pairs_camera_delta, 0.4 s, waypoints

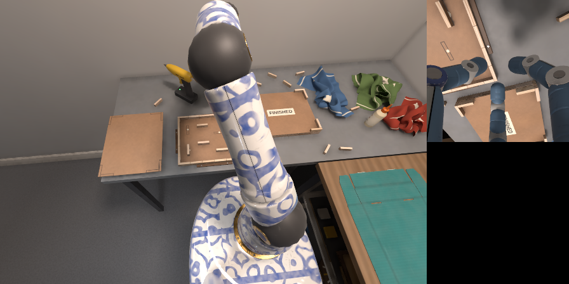R 20 -218 761, -5 49 87, 66 -64 40, 28, tips 0 -22 146, 19 11 147, -19 11 147. Base. Head -6 60. Camera 703, 0 -50 -87

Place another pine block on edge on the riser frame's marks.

position x=-9 y=-75 z=+126 rotation rx=+3.4 ry=+13.9 rz=+25.9 grip=+1 thumb thumb_x=+0 thumb_y=+0 thumb_z=+0 index index_x=+0 index_y=+0 index_z=+0 middle middle_x=+0 middle_y=+0 middle_z=+0 | base forward=+0 left=+0 turn_left=+0.0
